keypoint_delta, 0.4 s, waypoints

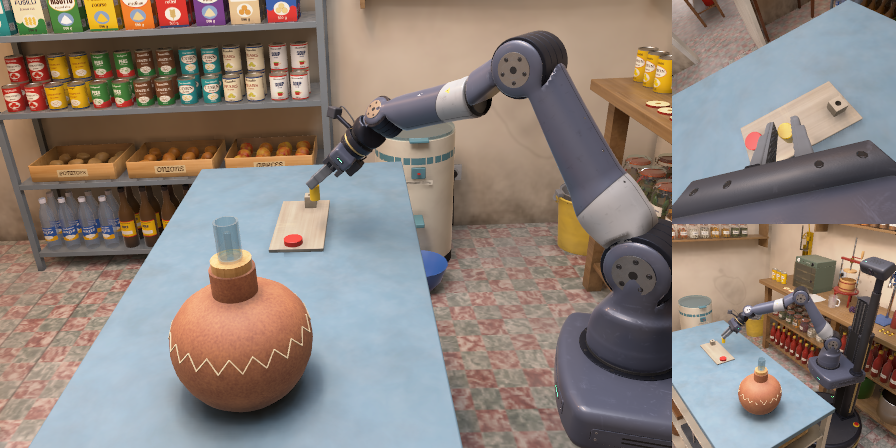R -73 503 1267, -71 67 21, 28 0 96, 22. Base. Camera 1426, -2 44 90, 100 5 0

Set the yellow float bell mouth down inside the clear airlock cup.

R488432388503501475485501456 B500500500
